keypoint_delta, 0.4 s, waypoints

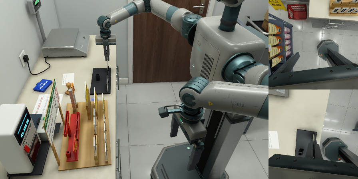R -177 826 1309, 0 100 0, 100 0 6, 3. L 171 652 457, 0 100 0, -27 0 96, 128. Base. Camera 937, 1 64 77, 100 -1 0

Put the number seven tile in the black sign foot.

R500513500504499500495499499 L500500500500500500500500500 B500500500
